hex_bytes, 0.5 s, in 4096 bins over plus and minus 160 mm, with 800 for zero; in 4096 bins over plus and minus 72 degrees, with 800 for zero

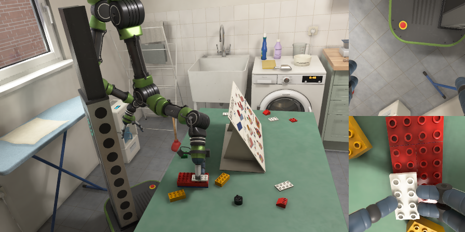R 28 707 839, -1 100 -6, 16 6 99, 21, tips 0 -19 129, 12 19 131, -12 19 130. L -401 905 1617, 4 100 1, -89 4 -46, 126, tips 0 75 145, 12 -74 147, -12 -74 147. Base. Camera 1627, -5 44 89, 99 11 0

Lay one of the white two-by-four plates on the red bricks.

7F581381981380A80EF35800800800800800800800800800800800800800800800000800800800800800800800800800800800800
